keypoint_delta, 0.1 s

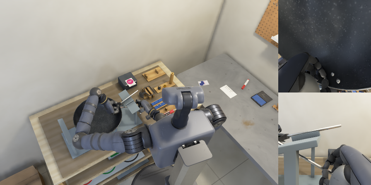R -6 1371 955, -76 60 25, -15 -54 83, 0, tips 18 41 105, 19 56 107, 7 45 63, -11 43 56, -22 42 51. L -109 1297 890, 78 48 39, 4 -66 75, 0, tips 18 -35 106, 19 -55 107, 6 -43 67, -10 -40 60, -21 -40 54. Base. Camera 1478, 1 78 62, 100 -2 0

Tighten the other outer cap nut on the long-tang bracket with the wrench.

R500500501501499498501500498t503523484i509470467r501499500l500500500 L501500501500497502500503496t500497498i500504498m500500498r500499498l500500499 B500500500
